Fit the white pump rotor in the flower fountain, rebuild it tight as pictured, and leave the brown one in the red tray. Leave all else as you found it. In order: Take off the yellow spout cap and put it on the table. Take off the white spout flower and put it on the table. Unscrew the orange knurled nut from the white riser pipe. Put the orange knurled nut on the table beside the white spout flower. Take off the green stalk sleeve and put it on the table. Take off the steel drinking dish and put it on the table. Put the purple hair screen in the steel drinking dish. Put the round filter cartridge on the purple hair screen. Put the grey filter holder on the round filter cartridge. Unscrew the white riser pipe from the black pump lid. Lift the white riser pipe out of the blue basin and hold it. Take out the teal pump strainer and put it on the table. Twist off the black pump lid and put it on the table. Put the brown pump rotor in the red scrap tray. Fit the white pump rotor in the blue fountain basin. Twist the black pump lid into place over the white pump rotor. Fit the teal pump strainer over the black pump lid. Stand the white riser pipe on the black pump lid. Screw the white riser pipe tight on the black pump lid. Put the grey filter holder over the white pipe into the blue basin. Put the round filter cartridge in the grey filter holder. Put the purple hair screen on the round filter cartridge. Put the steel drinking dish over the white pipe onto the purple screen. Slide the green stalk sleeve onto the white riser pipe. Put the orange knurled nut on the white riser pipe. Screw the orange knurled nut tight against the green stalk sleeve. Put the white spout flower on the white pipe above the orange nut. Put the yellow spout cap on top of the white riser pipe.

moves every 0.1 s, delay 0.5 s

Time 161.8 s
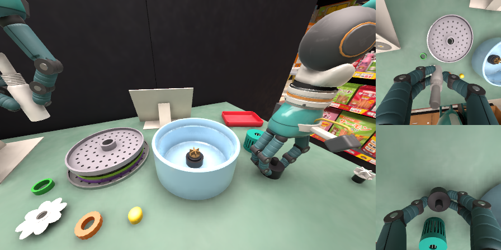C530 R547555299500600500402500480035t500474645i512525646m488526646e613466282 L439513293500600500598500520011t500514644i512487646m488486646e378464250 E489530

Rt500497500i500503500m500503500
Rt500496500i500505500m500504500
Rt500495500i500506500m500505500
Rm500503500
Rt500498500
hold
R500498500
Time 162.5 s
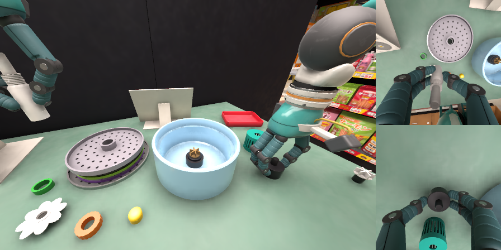C530 R547555299500600500402500480040t500471645i512527646m488529646e613466282 L439513293500600500598500520011t500514644i512487646m488486646e378464250 E489530

R500490500
R500480500t500505500i500496500m500496500
R500471500
R497466500t500505500i500496500m500496500
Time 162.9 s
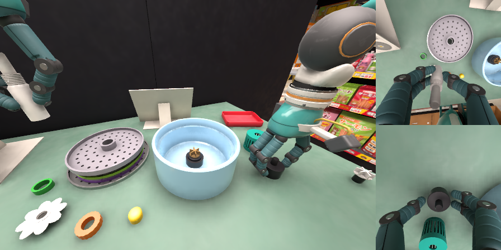C530 R547555299500600500402500480049t500466645i512533646m488532646e613466282 L439513293500600500598500520011t500514644i512487646m488486646e378464250 E489530

R485463502t500501500i500499500m500500501
R472464504t500506499i500496500m500496500
R460471506t500502500i500497500m500498500
R452480507t500508498i500495499m500494499e461497529
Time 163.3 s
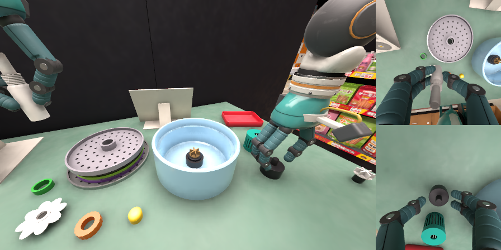C530 R547549299500600500402500480046t500468645i512531646m488531646e614464282 L439513293500600500598500520011t500514644i512487646m488486646e378464250 E489530

R448489507t500499500i500501500m500499500e454500530
R447495508t500498501i500500501
R447502508i500501501
R451507507
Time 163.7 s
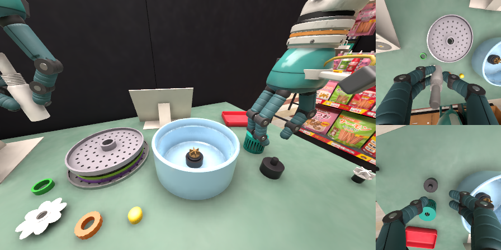C530 R539533300500600500402500480038t500473645i512528646m488528647e611458284 L439513293500600500598500520011t500514644i512487646m488486646e378464250 E489530

R465518505
R481525503
R493525502
R498520501
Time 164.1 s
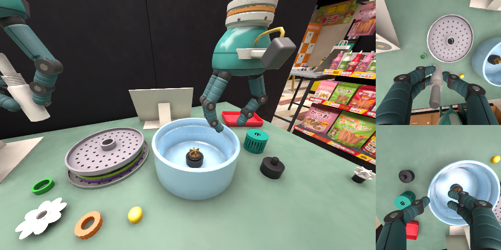C530 R516529303501600500402501480035t500474645i512527647m488525646e592458297 L439513293500600500598500520011t500514644i512487646m488486646e378464250 E489530

R500511500
hold
hold
R501509499t500501500
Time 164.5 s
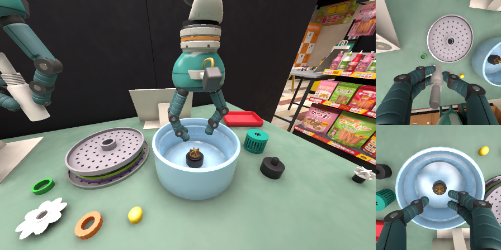C530 R502537305501600500402501480037t500473646i512527647m488526646e576464302 L439513293500600500598500520011t500514644i512487646m488486646e378464250 E489530

R501518498t500505499i500497499m500498500e500507499
R501518499t500503500i500497500e500507500
R500513500t500503499e500506500
R500508499t500500501
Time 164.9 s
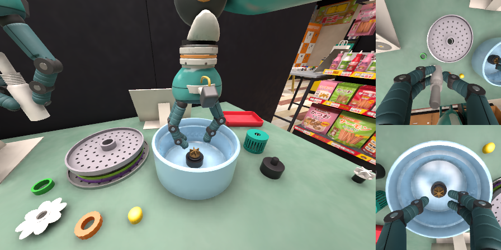C530 R502541305500600500402500480037t500473646i512527647m488526646e575468302 L439513293500600500598500520011t500514644i512487646m488486646e378464250 E489530

R500501500501500501500t500499500i500499500m500499500
Rt500499500
R500500500500500500500t500505500i500496500m500497500
Ri500495500m500496500
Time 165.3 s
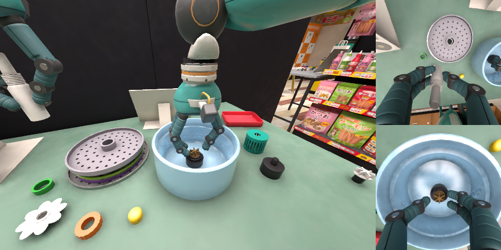C530 R502548305500600500402500480032t500476645i512524646m488524646e575470302 L439513293500600500598500520011t500514644i512487646m488486646e378464250 E489530

Rt500505500i500495500m500496500
Rt500505500i500495500m500496500
Rt500505500i500495500m500496500
Rt500501500i500495500m500499500
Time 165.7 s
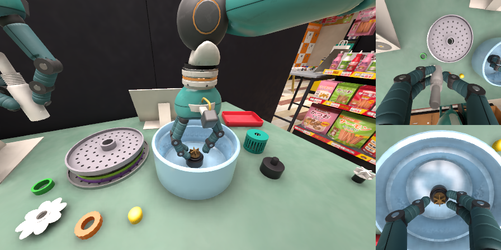C530 R502549305500600501402500480031t500475645i512524647m488523646e575471302 L439513293500600500598500520011t500514644i512487646m488486646e378464250 E489530

Rt500502499i500499499
Rt500506498i500497499m500497499
Rt500509496i500495498m500495498
Rt500507497i500495498
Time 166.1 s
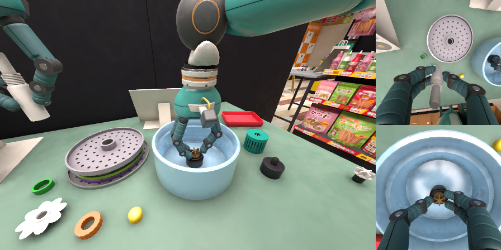C530 R502549305500600500402500480020t500481646i512518647m488519646e575471302 L439513293500600500598500520011t500514644i512487646m488486646e378464250 E489530

hold
Rt500506498i500494498
Rm500495499
Ri500495499
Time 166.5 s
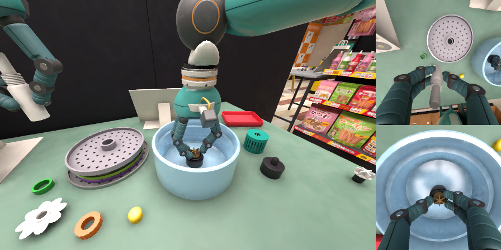C530 R502549305500600500402500480019t500482646i512517647m488519647e575471302 L439513293500600500598500520011t500514644i512487646m488486646e378464250 E489530

hold
R500498500
R500490500
R500481500
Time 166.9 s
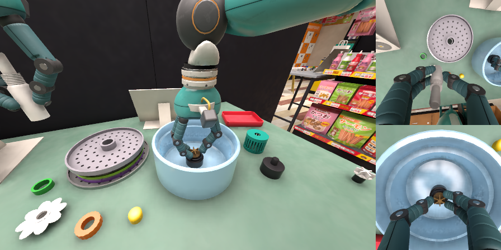C530 R502549305500600500402500480018t500483645i512517646m488519646e575471302 L439513293500600500598500520011t500514644i512487646m488486646e378464250 E489530

R500473500
R500469500
R500466500
R502469502
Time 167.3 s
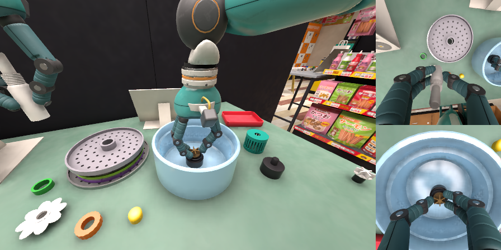C530 R502548305500600500402500480018t500483645i512517647m488519646e575471302 L439513293500600500598500520011t500514644i512487646m488486646e378464250 E489530

R512476513
R523485524
R530495532e523493492
R533502537e522496492
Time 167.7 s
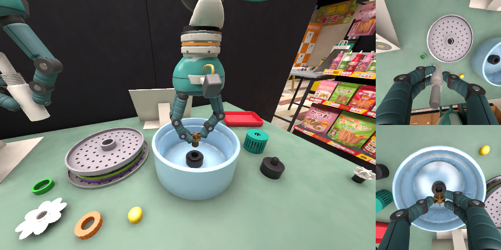C530 R502536305500600501402500480018t500483645i512517647m488519646e576465302 L439513293500600500598500520011t500514644i512487646m488486646e378464250 E489530

R534505538
R535507537
R534506538
R534508538
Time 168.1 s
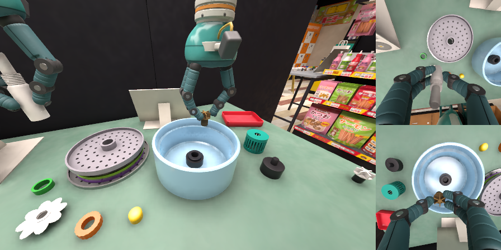C530 R509527312500600501402500480018t500483645i512517647m488519646e581459300 L439513293500600500598500520011t500514644i512487646m488486646e378464250 E489530

R534510537
R533511537
R533512537
R532513536i500494498m500494498e497506502
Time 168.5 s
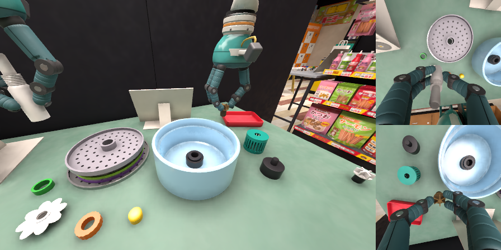C530 R524529329500600500402500480018t500483645i512517647m488519646e590459297 L439513293500600500598500520011t500514644i512487646m488486646e378464250 E489530

R529514532t500507498i500493498m500493498e494507503
R525514527t500508497i500492497e493509503
R518514519
R509514511i500493497
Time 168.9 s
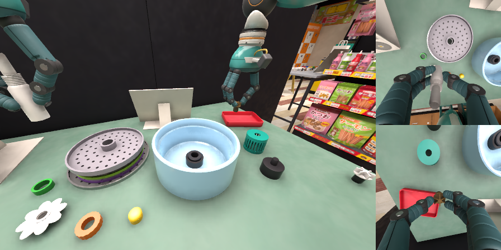C530 R539534346500600500402500480018t500483645i512517647m488519646e594463296 L439513293500600500598500520011t500514644i512487646m488486646e378464250 E489530

R504507505
R501502501t500507498i500495498m500494498
Rt500506499i500496499m500495499
hold
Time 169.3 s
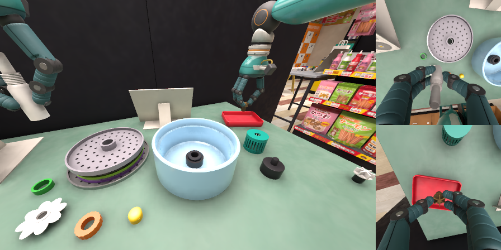C530 R552540359500600500402500480017t500483645i512516647m488518646e591466297 L439513293500600500598500520011t500514644i512487646m488486646e378464250 E489530

R499501500t500506498
R499508501500501500500m500495498
R499516500
R499517500
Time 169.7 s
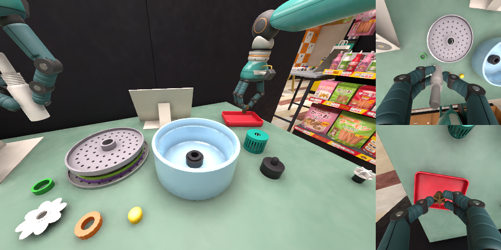C530 R553543361500600500402500480018t500483645i512516646m488518646e590468297 L439513293500600500598500520011t500514644i512487646m488486646e378464250 E489530

R500514500
R500512500t500507497i500495498
R500509500i500494498
R500504500t500507498m500494498
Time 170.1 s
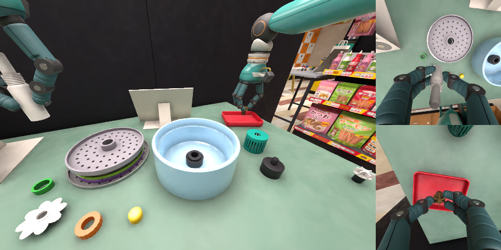C530 R553545361500600500402500481018t500483646i512517647m488518647e589469298 L439513293500600500598500520011t500514644i512487646m488486646e378464250 E489530

R500501500
hold
hold
R500501500
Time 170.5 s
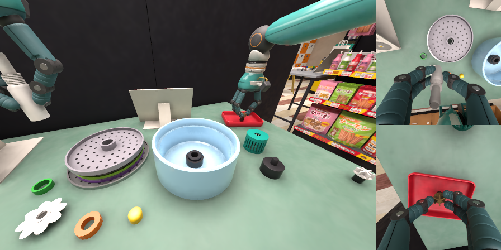C530 R553551361500600500402500481018t500483645i512517647m488518646e588473298 L439513293500600500598500520011t500514644i512487646m488486646e378464250 E489530

R500503500t500508497
R500504500
R500500500t500509497i500494498m500493498
hold
hold
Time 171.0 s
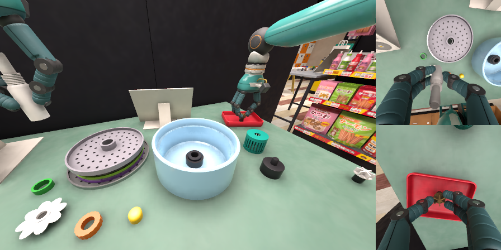C530 R553552361500600500402500481018t500483646i512516646m488518646e588474298 L439513293500600500598500520011t500514644i512487646m488486646e378464250 E489530

hold
hold
hold
Rt500505498i500496499m500496499
Rt500501500i500499500m500499500
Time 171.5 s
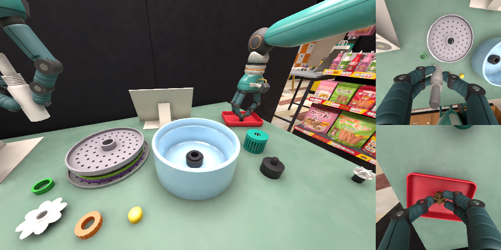C530 R553552361500600500402500481017t500483646i512516646m488518646e588474298 L439513293500600500598500520011t500514644i512487646m488486646e378464250 E489530

Rt500499500i500501500m500501500
Rt500497500i500503500m500503500
Rt500496500i500504500m500504500
Ri500504500m500504500
Rt500497500m500502500
Ri500502500m500499500
R500495500m500499500
R500486500
R504478494t500496500i500504500m500504500
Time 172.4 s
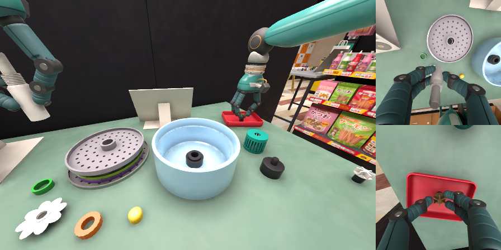C530 R553552361500600500402500481023t500480646i512519647m488521646e588474298 L439513293500600500598500520011t500514644i512487646m488486646e378464250 E489530

R511477481i500504500
R519480469
R524485460499500501500i500502500
R526489456e542482471
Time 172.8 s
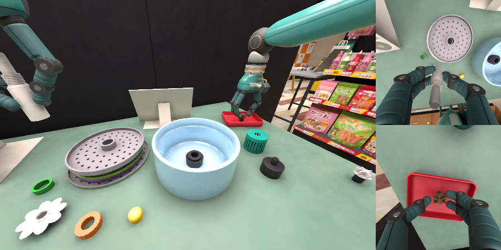C530 R553551361500600500402500481028t500477646i512522647m488522646e588473298 L439513293500600500598500520011t500514644i512487646m488486646e378464250 E489530

R526492454499500500500e538481469
R526493454
R527495454
R527496454
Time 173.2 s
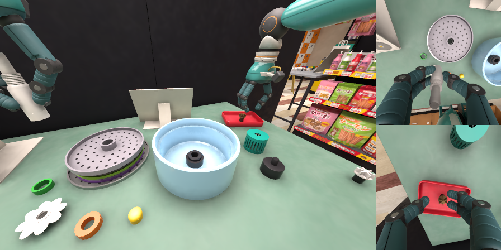C530 R558542353500600501402501481035t500473646i512525647m488525646e599467293 L439513293500600500598500520011t500514644i512487646m488486646e378464250 E489530

R526497454
R526497454
R527499454
R526501456
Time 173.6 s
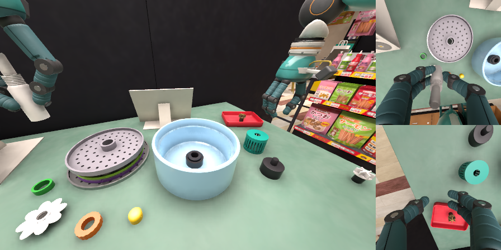C530 R569538333500600501402500481036t500473646i512526647m488526646e617459279 L439513293500600500598500520011t500514644i512487646m488486646e378464250 E489530

R524504460
R519507468
R511510480
R505510490
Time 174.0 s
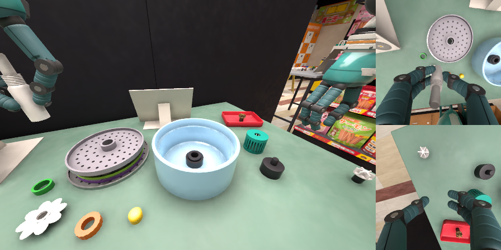C530 R581536313500600501402500481036t500473646i512526647m488526646e628451261 L439513293500600500598500520011t500514644i512487646m488486646e378464250 E489530

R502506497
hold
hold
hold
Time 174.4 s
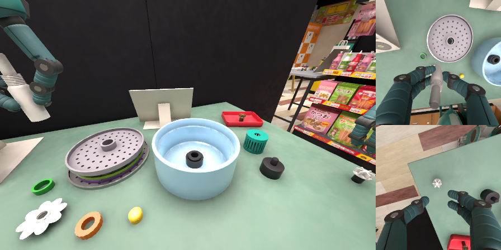C530 R591537295500600500402500481036t500473646i512526647m488526646e633443245 L439513293500600500598500520011t500514644i512487646m488486646e378464250 E489530

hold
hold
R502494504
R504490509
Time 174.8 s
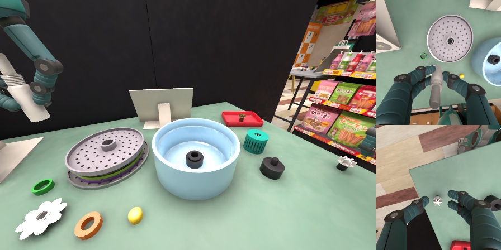C530 R592540293500600500402500481036t500473646i512526647m488526646e634442244 L439513293500600500598500520011t500514644i512487646m488486646e378464250 E489530

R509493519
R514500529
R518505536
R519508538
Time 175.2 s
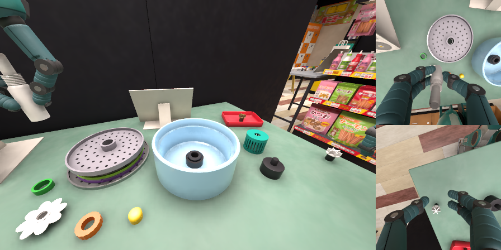C530 R592540293500600500402500481036t500473646i512526647m488526646e634443244 L439513293500600500598500520011t500514644i512487646m488486646e378464250 E489530

R517510535
R514511528
R509512518
R504512509e497505510
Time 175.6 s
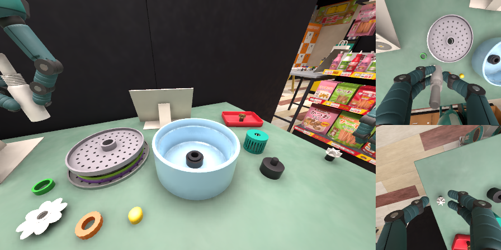C530 R596538301500600500402499481036t500473646i512526647m488526646e633444246 L439513293500600500598500520011t500514644i512487646m488486646e378464250 E489530

R502507503
hold
R500502499
hold
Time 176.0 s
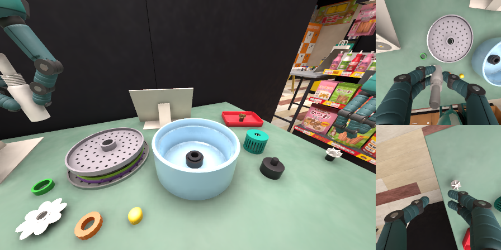C530 R604542316499600499402499481036t500473646i512526647m488526646e631450255 L439513293500600500598500520011t500514644i512487646m488486646e378464250 E489530

R499499499
R495494496
R488490491
R478493484
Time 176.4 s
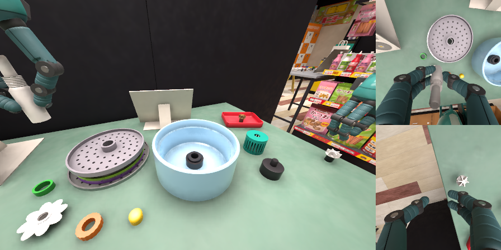C530 R605546318500600500402500481036t500473646i512526647m488526646e631452257 L439514293500600500598500520011t500514644i512487646m488486646e378464250 E489530

R472499479
R477505483
R487509490
R494507495500500500500
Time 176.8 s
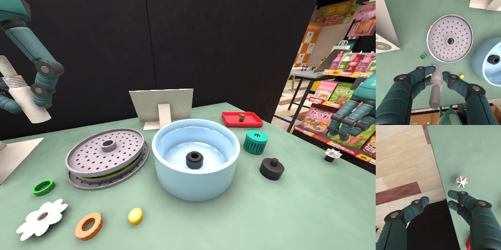C530 R604545318500600500402500481036t500473646i512526647m488526646e631452257 L439514293500600500598500520011t500514644i512487646m488486646e378464250 E489530

R498503499
hold
R500500500
R500501500t500503500i500497500m500497500
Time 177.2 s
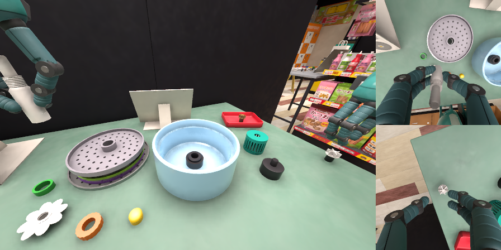C530 R594544310500600500402500481036t500473646i512526647m488526646e631451255 L439514293500600500598500520011t500514644i512487646m488486646e378464250 E489530

R500509500t500505499m500498500
R500517499t500502500m500498500
R500517500
R500513500t500499500
R500507500
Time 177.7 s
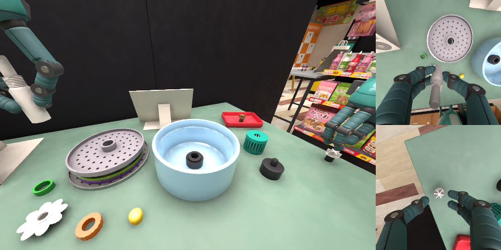C530 R592546309500600500402500481036t500473646i512526647m488526646e631451256 L439514293500600500598500520011t500514644i512487646m488486646e378464250 E489530

R500502500
hold
Rt500504500i500496500m500496500
Rt500505500i500495500
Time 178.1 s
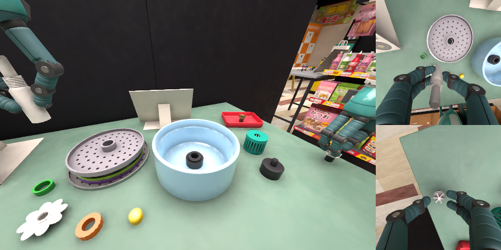C530 R592551309500600500402500481031t500476646i512524647m488524646e631454258 L439514293500600500598500520011t500514644i512487646m488486646e378464250 E489530

Rt500505500i500495500m500496500
Rt500505500i500495500m500496500
Rt500505500i500495500m500496500
Rt500505500i500495500m500496500
Rt500502499i500498499m500499500
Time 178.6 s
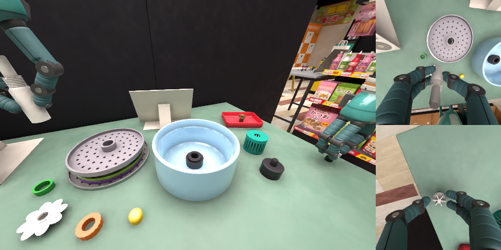C530 R592553309500600500402500481030t500476646i512523647m488523646e631455258 L439514293500600500598500520011t500514644i512487646m488486646e378464250 E489530

Rt500505498i500496498m500497499
Rt500508496i500494497m500495498
Rt500509496m500494497
Rt500509497i500493498m500493498
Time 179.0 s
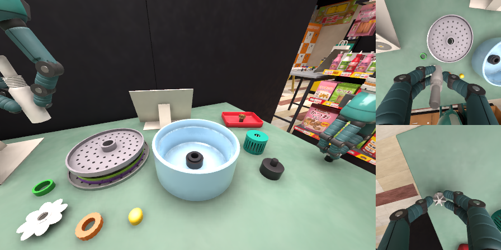C530 R592553309500600500402500481020t500482646i512517647m488519647e631455258 L439514293500600500598500520011t500514644i512487646m488486646e378464250 E489530

hold
hold
R498491500
R493482500
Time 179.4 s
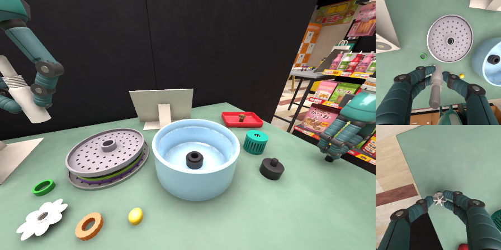C530 R592553309500600500402500481018t500482646i512517647m488518647e631455258 L439514293500600500598500520011t500514644i512487646m488486646e378464250 E489530

R481477499
R469476498
R460478498
R455480499499500500500e488502522
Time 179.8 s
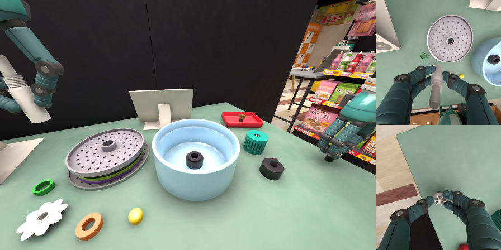C530 R592553309500600500402500481017t500483645i512517647m488518646e631455258 L439514293500600500598500520011t500514644i512487646m488486646e378464250 E489530

R452483498
R451485498
R451486498
R451488498
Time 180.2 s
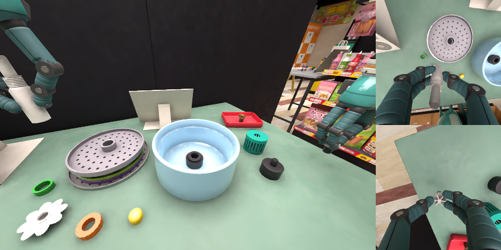C530 R584544308500600500402500481017t500483645i512516647m488518646e630453259 L439514293500600500598500520011t500514644i512487646m488486646e378464250 E489530

R450490498
R450490497500499500500e467506533
R450491498e463503532
R450492498
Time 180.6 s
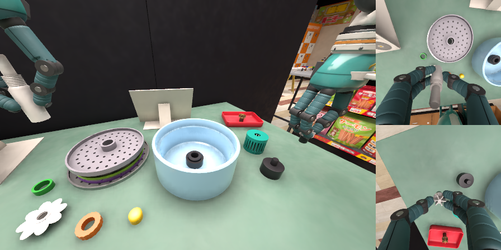C530 R564536307500600500402500481017t500483645i512516647m488518646e624454270 L439513293500600500598500520011t500514644i512487646m488486646e378464250 E489530

R450492498
R450495497
R450497497
R452500498
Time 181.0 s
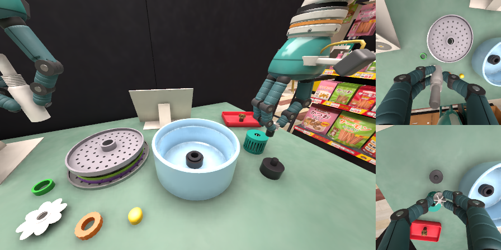C530 R542531306500600500402500481017t500483645i512516647m488518646e611458284 L439513293500600500598500520011t500514644i512487646m488486646e378464250 E489530

R464510498 Lt500477488
R479519499
R491522500
R498518500e497507500
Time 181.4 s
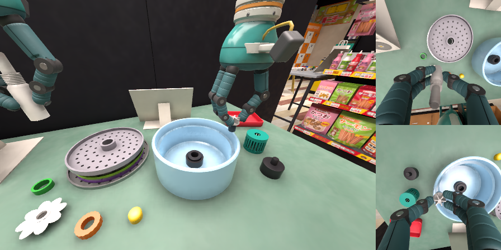C530 R519527305500600500402500480017t500483645i512516647m488518646e592460296 L439513293500600500598500520011t500514644i512487646m488486646e378464250 E489530

R500510500
hold
hold
hold
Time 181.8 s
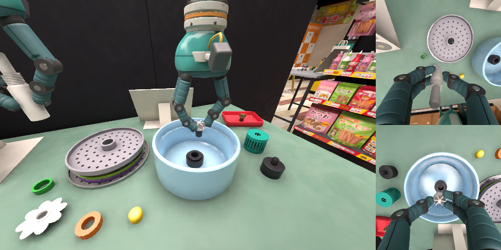C530 R503531305501600500402501480017t500483645i512516647m488518646e577464302 L439513293500600500598500520011t500514644i512487646m488486646e378464250 E489530

R501507501
R501514501
R500519501
R500520500
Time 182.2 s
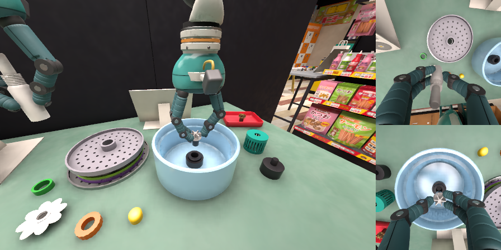C530 R502537305500600500402500480017t500483645i512516647m488518646e576467302 L439513293500600500598500520011t500514644i512487646m488486646e378464250 E489530

R501517500
R500513500
R500511500
R500508500
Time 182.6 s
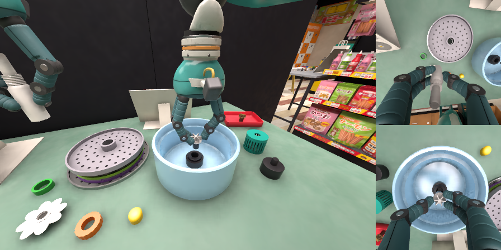C530 R503540305500600500402500480017t500483645i512516647m488518646e576468302 L439513293500600500598500520011t500514644i512487646m488486646e378464250 E489530

R501504500
hold
hold
hold
